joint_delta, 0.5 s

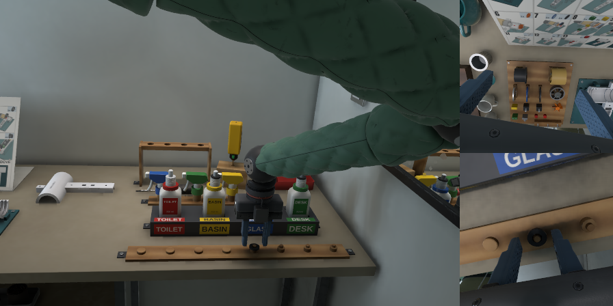R joints 35 69 -72 102 63 -62 26, 582 -502 840, 0 0 -100, 19 -98 0, 40. L joints 35 66 -37 99 71 -94 22, 717 569 1107, 0 0 -100, 0 -100 0, 110. Torso joints 930. Base. Camera -257 -467 1383, 93 5 -35, 8 -99 7

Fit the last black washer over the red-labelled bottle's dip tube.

R495495499493493507501500 B500500500
